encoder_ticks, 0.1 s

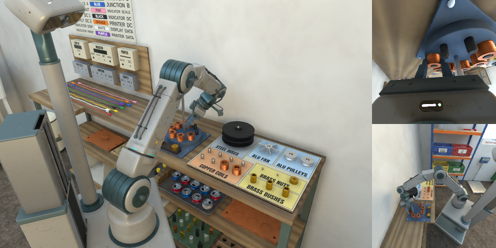R joints -37 40 7 83 30 76 -126, 383 439 50, -55 25 -80, -42 -91 1, 32. Torso joints 370. Base. Camera 78 -622 668, 23 84 -49, 96 -29 -4
1633,2505,2123,2990,2393,2910,620,32,370,0,0,2048

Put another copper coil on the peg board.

1633,2502,2123,2988,2392,2914,623,20,370,0,0,2048
